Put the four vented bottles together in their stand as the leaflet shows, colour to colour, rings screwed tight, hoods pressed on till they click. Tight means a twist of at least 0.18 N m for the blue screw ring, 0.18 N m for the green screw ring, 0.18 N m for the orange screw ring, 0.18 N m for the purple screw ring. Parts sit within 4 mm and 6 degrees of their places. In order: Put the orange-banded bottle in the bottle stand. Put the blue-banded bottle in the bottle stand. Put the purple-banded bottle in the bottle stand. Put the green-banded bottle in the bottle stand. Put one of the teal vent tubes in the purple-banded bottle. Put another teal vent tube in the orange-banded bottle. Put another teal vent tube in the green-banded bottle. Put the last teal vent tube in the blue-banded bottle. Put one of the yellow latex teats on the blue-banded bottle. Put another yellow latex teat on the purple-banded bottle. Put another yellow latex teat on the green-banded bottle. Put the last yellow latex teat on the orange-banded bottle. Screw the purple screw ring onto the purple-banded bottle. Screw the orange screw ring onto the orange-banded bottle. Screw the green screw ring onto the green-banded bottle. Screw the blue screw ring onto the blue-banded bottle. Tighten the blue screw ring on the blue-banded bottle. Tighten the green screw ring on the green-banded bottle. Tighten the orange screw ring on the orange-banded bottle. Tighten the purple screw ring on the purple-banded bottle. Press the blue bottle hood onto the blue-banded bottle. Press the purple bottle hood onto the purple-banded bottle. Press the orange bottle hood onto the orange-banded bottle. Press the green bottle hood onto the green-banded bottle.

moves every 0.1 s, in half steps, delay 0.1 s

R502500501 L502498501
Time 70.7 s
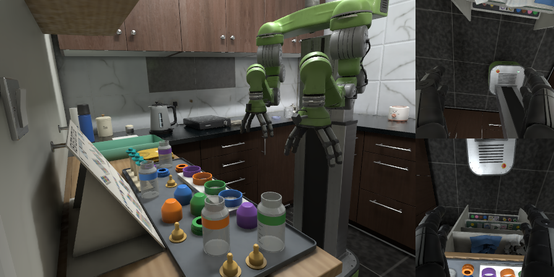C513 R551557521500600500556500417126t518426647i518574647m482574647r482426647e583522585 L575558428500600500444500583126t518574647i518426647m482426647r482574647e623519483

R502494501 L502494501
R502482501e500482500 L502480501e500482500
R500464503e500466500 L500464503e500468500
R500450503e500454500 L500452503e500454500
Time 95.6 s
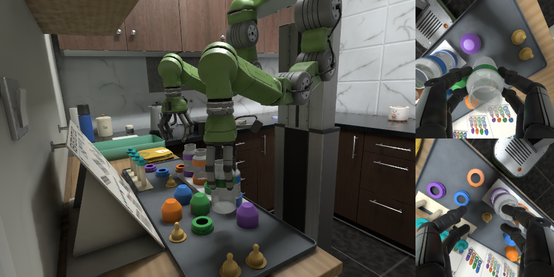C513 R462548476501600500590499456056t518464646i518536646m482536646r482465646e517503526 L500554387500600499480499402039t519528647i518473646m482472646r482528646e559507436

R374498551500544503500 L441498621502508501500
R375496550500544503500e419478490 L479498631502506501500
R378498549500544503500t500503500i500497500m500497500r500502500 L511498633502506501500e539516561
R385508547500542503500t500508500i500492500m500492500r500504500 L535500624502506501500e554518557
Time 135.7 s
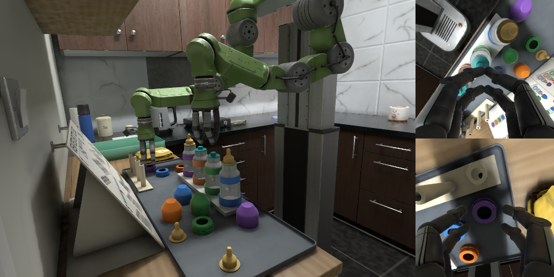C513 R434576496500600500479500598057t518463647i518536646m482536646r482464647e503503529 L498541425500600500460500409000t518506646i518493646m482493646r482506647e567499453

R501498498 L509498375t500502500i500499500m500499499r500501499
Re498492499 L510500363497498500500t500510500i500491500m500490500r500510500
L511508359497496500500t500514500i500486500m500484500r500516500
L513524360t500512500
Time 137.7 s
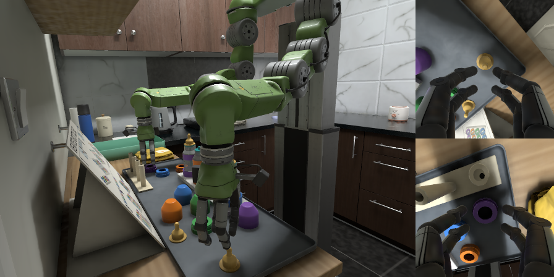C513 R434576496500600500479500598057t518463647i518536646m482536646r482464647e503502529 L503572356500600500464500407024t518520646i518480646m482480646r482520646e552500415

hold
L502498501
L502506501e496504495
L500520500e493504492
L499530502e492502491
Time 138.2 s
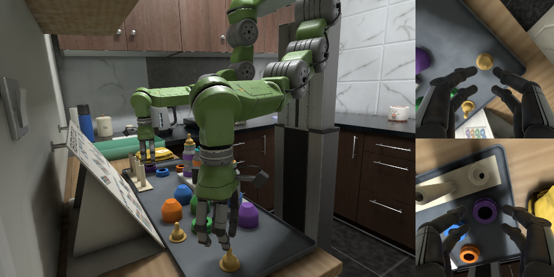C513 R434576496501600500479500598057t518463647i518536646m482536646r482464647e503503529 L502574355500600500464500407024t518520646i518480646m482480646r482520646e552501415

Re496490499 L500528503500500500500e493498492
L502524504t500496500i500505500m500504500r500496500e494500495
L502514501e495498496
L502508504t500496500i500505500r500495500e497500498
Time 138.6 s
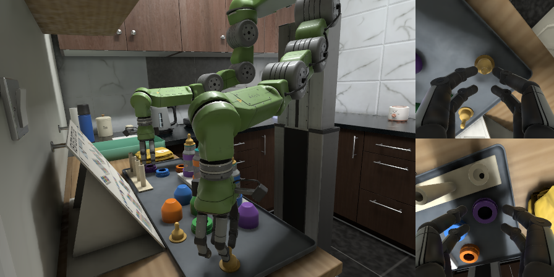C513 R434576496500600500479500598057t518463647i518536646m482536646r482464647e503502529 L502579355500600500464500407018t518517646i518483647m482482646r482518646e551501414

Lt500496500i500505500m500504500r500495500e497498498
Lt500496500i500505500m500504500r500495500
Lt500496500i500505500r500495500
Lt500496500i500505500m500504500r500495500
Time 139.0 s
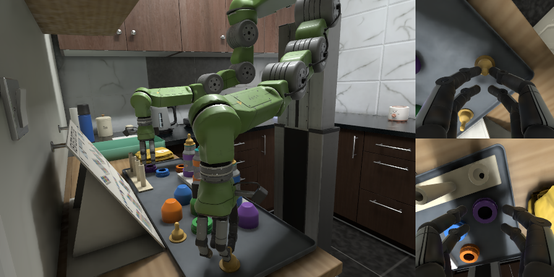C513 R434576496500600500479500598057t518463647i518536646m482536646r482464647e503502529 L502580355500600500464500407008t518513646i518488647m482486646r482512646e551501414

Lt500498500i500501500m500504500r500495500
L501490506t500501500m500504500r500495500
L501478511i500500499m500504500r500495500
L501454531m500504500r500496500
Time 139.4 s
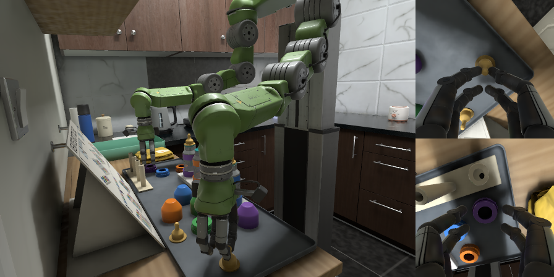C513 R434576496500600500479500598057t518463647i518536646m482536646r482464647e503502529 L502578356500600500464500407008t518513647i518488647m482491646r482507647e551502415

L499426557500498500500m500504501
L496400586500496500500m500502500r500499500
L495382610t500495498i500507498m500506497r500493497e516502564
L493382626503498500500t500491497i500512495m500511494r500487494
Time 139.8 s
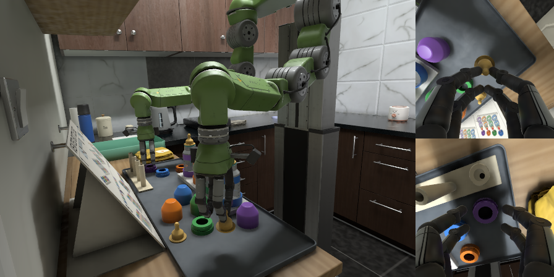C513 R434576496501600500479500598057t518463647i518536646m482536646r482464647e503501529 L501555375499600498466498406006t518512646i518490646m482493647r482505647e556504428

L493392629504496498500t500489495i500516493m500514492r500484491
L493416629t500490496m500514493
L493442629504496498500r500485492
L493470629i500514494
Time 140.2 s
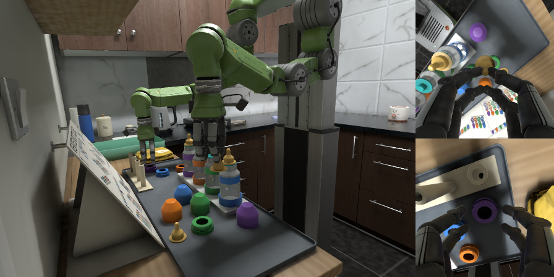C513 R434576496501600500479500598057t518463647i518536646m482536646r482464647e502501529 L499541399499600499468498405004t518511646i518490646m482493646r482504646e561500442

L493488629504496498500
L495498623
L495500610502498497500
L495504588
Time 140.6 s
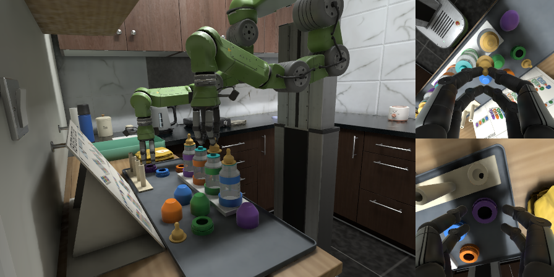C513 R434576496501600500479500598057t518463647i518536646m482536646r482464647e502501529 L498539424500600499470499404003t518511646i518491646m482493646r482504646e567498453

L497514559503498500500
L500516533
L502508514
hold
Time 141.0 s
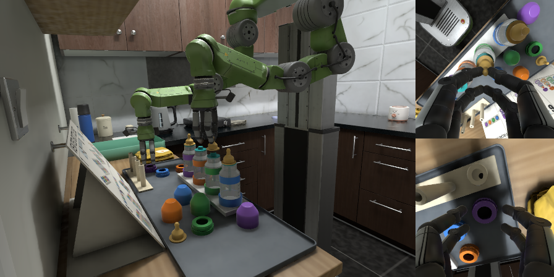C513 R434576496501600500479500598057t518463647i518536646m482536646r482464647e502501529 L497542432500600500471500404003t518510646i518491646m482493646r482504646e568499455

hold
hold
hold
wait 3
L503504500
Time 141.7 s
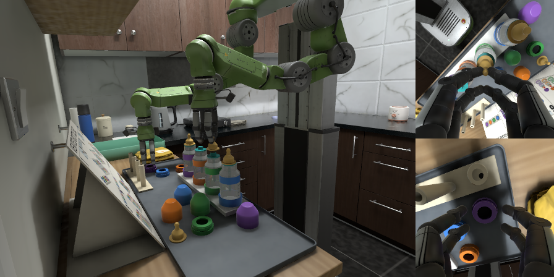C513 R434576496500600500479500598057t518463647i518536646m482536646r482464647e502501529 L497541432500600500471500404003t518510646i518491646m482493646r482504646e568499455

L504512501
L504516501
L502516501
L502512501
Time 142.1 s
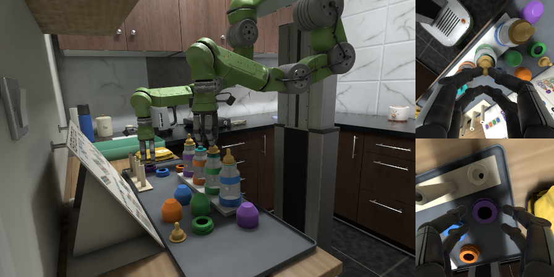C513 R434576496500600500479500598057t518463647i518536646m482536646r482464647e502501529 L497544432500600500471500404003t518510645i518491646m482493646r482504646e569501455

L503512500t500494498i500510496m500510496r500489495
L503512500t500498500i500504499m500504499r500496499
L503510500t500501501i500501500m500499500r500501500
L503508500t500502500i500500499
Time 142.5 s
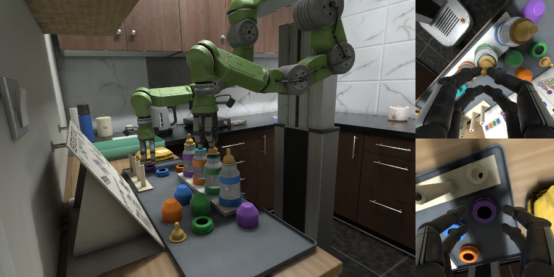C513 R434576496500600500479500598057t518463647i518536646m482536646r482464647e502501529 L497546432500600500471500404005t518511646i518489647m482492647r482505647e569501455

L503500500t500502499i500499499m500498499r500502499
L503482500t500502499i500498499m500498499r500502499
L503464502m500498500
L503454500t500507500i500493500m500491500r500510500
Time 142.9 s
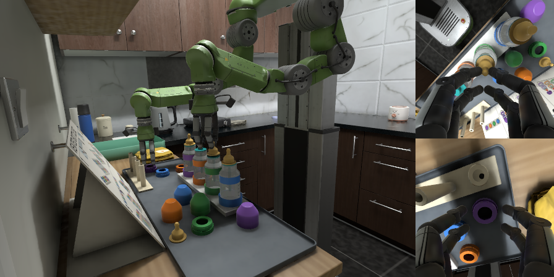C513 R434576496500600500479500598057t518463647i518536646m482536646r482464647e502501529 L497543432500600500471500404009t518513645i518488646m482490646r482507646e569500455

L498454493500504500500t500507501m500490501r500512501
L489470469500512500500t500505501i500494501r500511501
L477490442500524500500
L462516409500538500500
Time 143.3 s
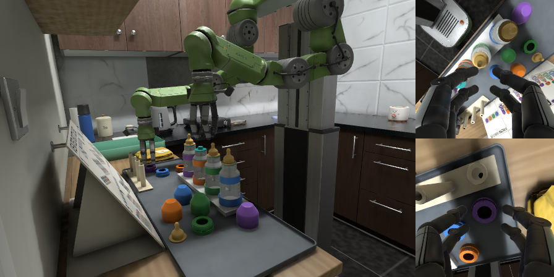C513 R434576496500600500479500598057t518463647i518536646m482536646r482464647e502501529 L495537426500600500463500407022t518520646i518481646m482481646r482519647e564496452

L450538385500548500500
L446574371500554500500
L447604370499554502500
L449618377498552503500
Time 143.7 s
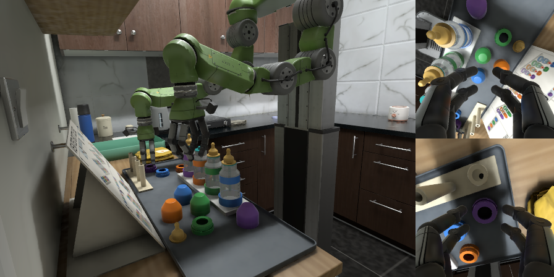C513 R433576496500600500479500598057t518463647i518536646m482536646r482464647e502501529 L483552400502600502432503427023t518520646i518480647m482480647r482520647e548502438

L455614389495548506500
L468586417495536506500
L482554448494522505500
L493524477495510504500
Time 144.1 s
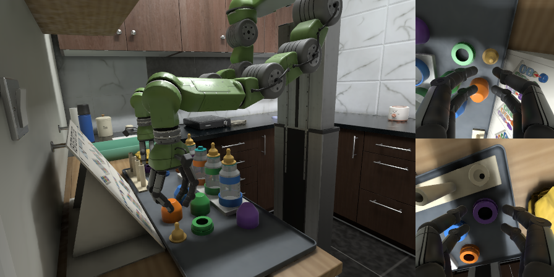C513 R433576496500600500479500598057t518463647i518536646m482536646r482464647e503501529 L476570382502600502415502447023t518520646i518480647m482480647r482520647e539500426

hold
L500500503
L500500503498500503500
hold
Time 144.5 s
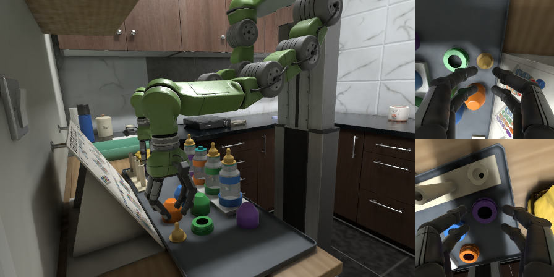C513 R434576496500600500479500598057t518463647i518536646m482536646r482464647e503501529 L476571381500600500415500448023t518520646i518480647m482480647r482520647e539500426

L502498501
L503500502
L505514504
L505528504
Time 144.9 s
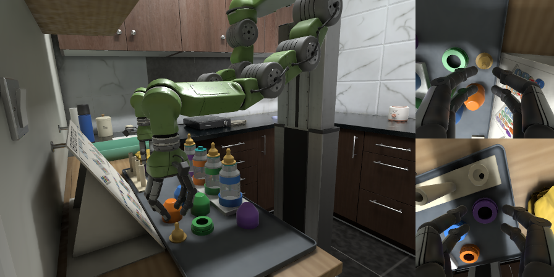C513 R434576496500600500479500598057t518463647i518536646m482536646r482464647e503501529 L476573381500600500415500448023t518520646i518480647m482480647r482520647e539501426

L503532502
L502526501t500498500i500503500m500503500r500497500
L502518501t500496500i500505500m500505500r500495500
L502510501t500496500i500505500r500495500
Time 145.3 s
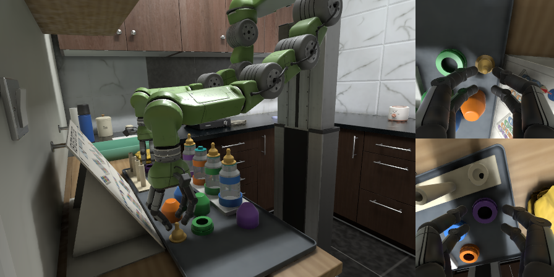C513 R434576496500600500479500598057t518463647i518536646m482536646r482464647e503501529 L476579381500600500415500448019t518518646i518483647m482482647r482518647e538501425

Lt500496500i500505500m500505500r500495500
L503500502t500496500i500505500m500505500r500495500
Lt500496500i500505500m500505500r500495500
Lt500496500i500505500m500505500r500494500
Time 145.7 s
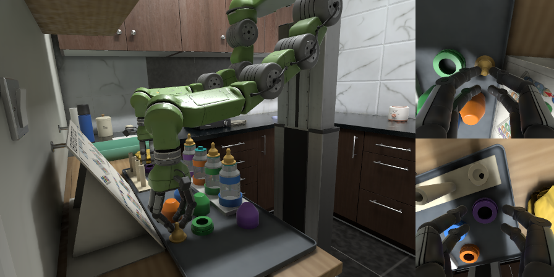C513 R434576496500600500479500598057t518463647i518536646m482536646r482464647e503501529 L476579381500600500415500448009t518513646i518488647m482488647r482512647e538501425

Lt500501500i500501500m500505500r500494500
L502494501t500501500m500505500r500494500
L502482501m500505500
L502464504t500495498i500508497m500505497r500495497
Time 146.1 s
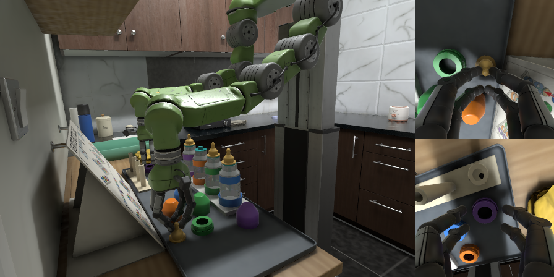C513 R434576496500600500479500598057t518463647i518536646m482536646r482464647e503501529 L476577381500600500415500448009t518514647i518489647m482493647r482507647e538501425

L505434516500498500500t500490497i500513495m500510495r500490494
L510404533500496500500t500488495i500517492m500514492r500485491
L514382564501490498500i500516493r500486493
L519376593501486498500t500490496
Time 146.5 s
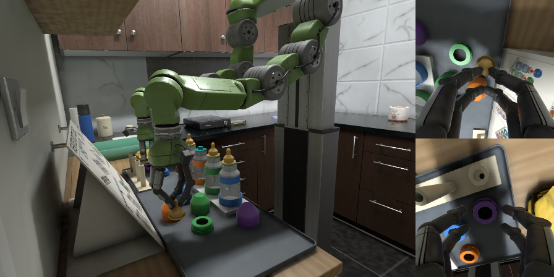C513 R434576496501600500479500598057t518463647i518536646m482536646r482464647e503501529 L477560388499600499417499445004t518511646i518491646m482494646r482505646e543502431

L521390616501482498500
L523414630502480497500
L524450635502480497500
L524478635502480497500
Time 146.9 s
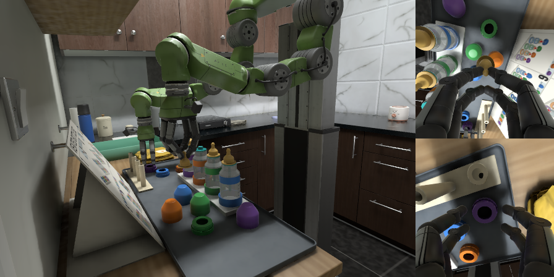C513 R434576496501600500479500598057t518463647i518536646m482536646r482464647e502501529 L481542414498600498425498434003t518511646i518491646m482494646r482505646e550500445

L524494635505480496500
L524498635504480498500
L524500625502480497500
L521502610502482497500
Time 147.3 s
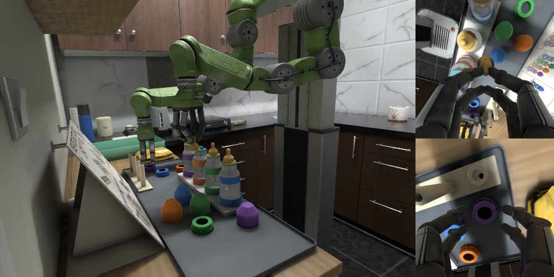C513 R434576496501600500479500598057t518463647i518536646m482536646r482464647e502501529 L485541441499600499435498424003t518511646i518492646m482494646r482505646e559499456

L516502581504488498500
L511502551503492500500
L506500525
hold
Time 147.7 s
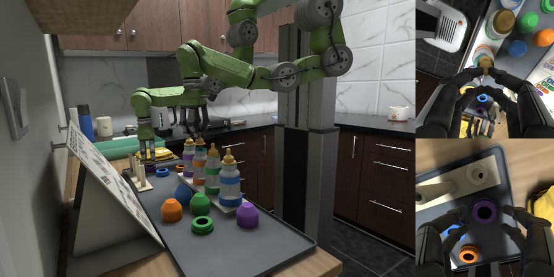C513 R434576496501600500479500598057t518463647i518536646m482536646r482464647e502501529 L487541453500600499440499420003t518511646i518492646m482494646r482505646e562499460

hold
hold
R503518502 L503506502501500498500
R502536504499500502500 L503512502
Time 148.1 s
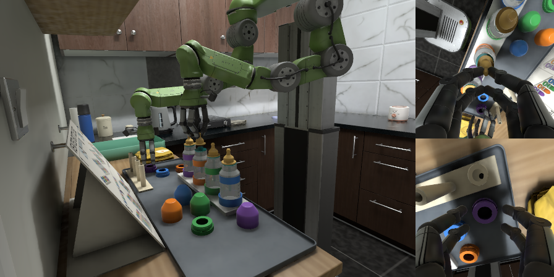C513 R434577496500600500479500598057t518463647i518536646m482536646r482464647e502502529 L487542453500600500440500420003t518511646i518492646m482494646r482505646e562499460

R502538504 L502516501
R502528501t500503500i500497500m500497500r500503500 L503516500
R502520501t500509500i500492500m500492500r500508500 L503514500
R503512500t500512500i500488500m500488500r500512500 L504512501t500492497i500510496m500510496r500490496
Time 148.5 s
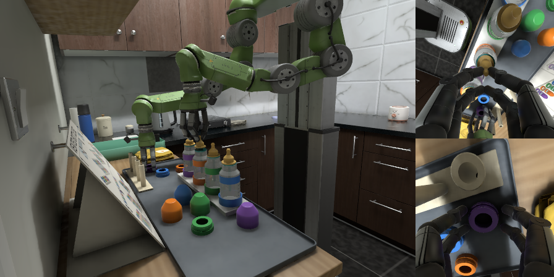C513 R433584497500600500479500598051t518467647i518534646m482533646r482467647e502504529 L487545453501600500440500420003t518511646i518492646m482494646r482505646e562500460

Rt500512500i500488500m500488500r500512500 L504512501t500497499i500504499m500503499r500497499
R503500500t500502499i500497499m500497499r500504499 Lt500500499i500500499m500499500r500501500
Rt500504498i500493498m500491498r500508498 Lt500501500i500499500m500499500
Rt500508497i500487496m500485496r500513496 L503498500t500501499i500499499m500498499r500502499
Rt500510497i500487496m500485496r500515496 L503484500t500502500i500498500m500498500r500502500
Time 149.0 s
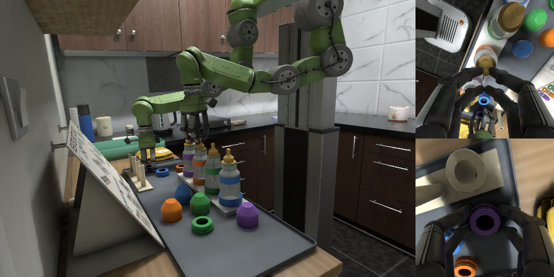C513 R433584497500600500479500598038t519473646i518528646m482529646r482472647e502504529 L487546453501600500440500420007t518513647i518490647m482492646r482507646e562501460

R503498500m500485496 L501468498m500498500r500502500
R506484499500498500500i500488497 L501454496499496502500t500507500i500492500m500490500r500510500
R511462496500494500500 L503452487499486502500t500512500i500487500m500485500r500516500
R528426484500482500500 L507468455500456500500t500517500i500482500m500480501r500520501
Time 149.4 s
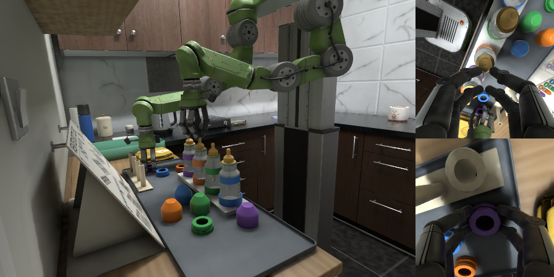C513 R434583496500600500478500598037t519474646i518527646m482528646r482473646e503503529 L487539453500600500442500419016t518518646i518485646m482487646r482512646e562496459

R555394469500466500500 L510488419501424498500t500518500i500481500m500480501r500521501
R587370451500448500500e528478499 L511500395500400500500t500511500e492490468
R610362436501432498500e529488495 L511506382499388502500m500492500e488498463
R622366428501424498500e527494491 L510528376499382502500m500496500e488508460
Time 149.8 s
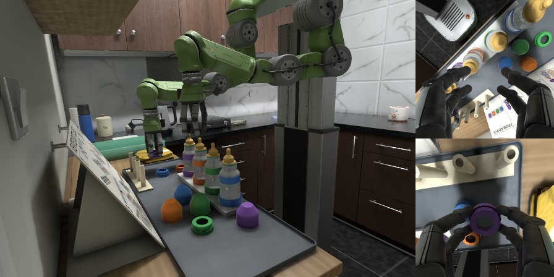C513 R447560489500600499451500587037t519474646i518527646m482528646r482473646e514500530 L489537435500600500496500400055t518536646i518466647m482466647r482534647e561493453

R625382428500422500500 L510558376500382500500
R618414433501424498500 L509594378500382500500
R605448440502432497500 L509618378497382500500
R577484456501450496500 L511630379496384502500
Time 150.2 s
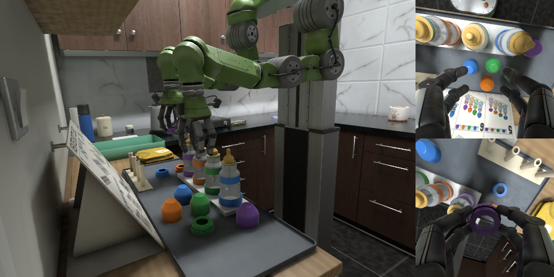C513 R474538473499600500411499545037t519474646i518527646m482528646r482473646e525495529 L491555406501600502580500440056t518537646i518464646m482464647r482536647e557498443

R549506473500468497500 L510620383496388502500
R525510487500484497500 L507590409496412502500
R510504497 L504554442496442502500
L504524475496472502500
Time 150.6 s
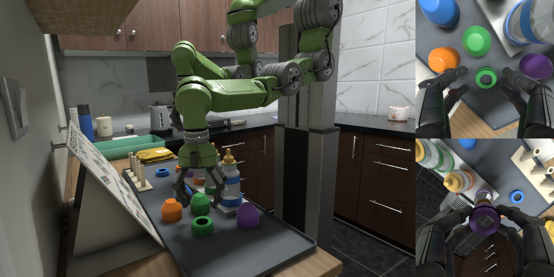C513 R480539469500600500405500531037t519474646i518527646m482528646r482473646e527495529 L492574388501600502600499496057t518537646i518464646m482464647r482536647e553500433

L502506494
L502498504496500502500
hold
hold
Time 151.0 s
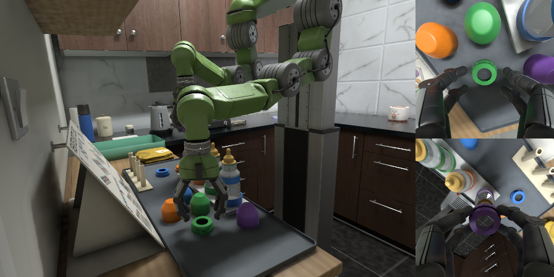C513 R480539470500600499405500531037t519474646i518527646m482528646r482473646e527495529 L493576386500600500600500504057t518537646i518464646m482464647r482536647e553501433

L500500500
hold
R500500500
hold
